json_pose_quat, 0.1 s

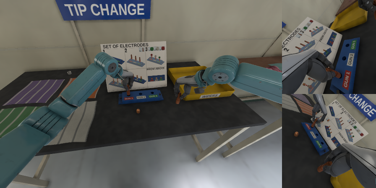R 547 -220 107, 0 0 -100, 90 44 0, 7, tips 15 36 124, 22 59 125, 4 57 125. L 644 47 92, 3 2 -100, -85 52 -2, 6, tips 16 -36 124, 22 -57 125, 4 -57 125. Base. Head -3 43. Camera 185 -4 465, 73 -4 -68, -5 -100 0
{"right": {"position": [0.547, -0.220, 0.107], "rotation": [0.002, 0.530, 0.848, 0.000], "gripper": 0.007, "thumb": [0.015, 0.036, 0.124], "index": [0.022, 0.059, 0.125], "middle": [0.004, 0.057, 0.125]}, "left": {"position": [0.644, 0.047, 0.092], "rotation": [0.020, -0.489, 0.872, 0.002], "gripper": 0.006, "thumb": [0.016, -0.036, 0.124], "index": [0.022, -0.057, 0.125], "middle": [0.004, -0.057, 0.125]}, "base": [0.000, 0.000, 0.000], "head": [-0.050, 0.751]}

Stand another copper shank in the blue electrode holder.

{"right": {"position": [0.568, -0.197, 0.112], "rotation": [0.001, 0.530, 0.848, -0.001], "gripper": 0.000, "thumb": [0.017, 0.053, 0.119], "index": [0.021, 0.048, 0.121], "middle": [0.005, 0.051, 0.122]}, "left": {"gripper": 0.000, "thumb": [0.017, -0.052, 0.118], "index": [0.020, -0.048, 0.121], "middle": [0.005, -0.050, 0.122]}}
